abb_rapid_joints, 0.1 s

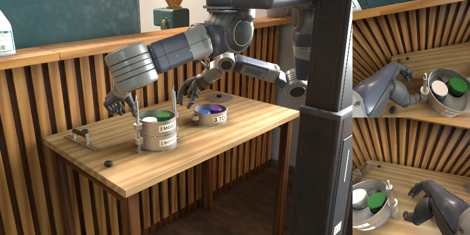R joints 41 30 -84 107 8 -69 74, 472 -1 131, 8 46 -88, 98 -18 0, 44, tips 15 17 124, 24 76 125, 6 76 125, -10 41 65, -21 39 59. L joints 84 80 -110 107 65 -29 52, 476 268 161, 8 -46 -88, -99 -17 0, 44, tips 15 -17 124, 24 -76 125, 6 -76 125, -10 -40 66, -22 -39 60. Torso joints 621. Base. Camera -538 959 579, 70 -63 -34, -68 -74 -2
T_ROB_R: MoveAbsJ [41.0,29.7,-84.3,107.3,7.8,-68.7,73.6], vmax, fine, tool0;
T_ROB_R: g_MoveTo 44.1;
T_ROB_R: Set_thumb [15.2,17.0,124.1];
T_ROB_R: Set_index [23.8,76.1,125.3];
T_ROB_R: Set_middle [6.3,76.1,124.8];
T_ROB_R: Set_ring [-9.8,40.9,65.2];
T_ROB_R: Set_little [-21.1,38.8,59.1];
T_ROB_L: MoveAbsJ [83.7,79.6,-110.1,107.2,65.2,-29.4,52.4], vmax, fine, tool0;
T_ROB_L: g_MoveTo 43.7;
T_ROB_L: Set_thumb [15.0,-17.1,124.2];
T_ROB_L: Set_index [24.0,-75.8,125.2];
T_ROB_L: Set_middle [5.9,-75.9,124.8];
T_ROB_L: Set_ring [-9.9,-40.0,65.8];
T_ROB_L: Set_little [-21.7,-38.9,59.9];
Set_torso [620.8];
Set_base [0.0,0.0,0.0];

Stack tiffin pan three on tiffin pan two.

T_ROB_R: MoveAbsJ [56.0,29.6,-90.3,109.3,13.2,-64.8,65.8], vmax, fine, tool0;
T_ROB_R: g_MoveTo 44.2;
T_ROB_R: Set_thumb [15.4,17.6,124.1];
T_ROB_R: Set_index [23.8,76.2,125.3];
T_ROB_R: Set_middle [6.3,76.2,124.7];
T_ROB_R: Set_ring [-9.8,40.2,65.8];
T_ROB_R: Set_little [-20.6,38.9,59.5];
T_ROB_L: MoveAbsJ [81.7,85.6,-103.9,112.1,68.1,-34.6,58.4], vmax, fine, tool0;
T_ROB_L: g_MoveTo 43.6;
T_ROB_L: Set_thumb [15.2,-16.6,124.1];
T_ROB_L: Set_index [23.9,-75.8,125.2];
T_ROB_L: Set_middle [5.8,-75.8,124.9];
T_ROB_L: Set_ring [-9.9,-40.0,66.1];
T_ROB_L: Set_little [-21.5,-39.0,60.0];
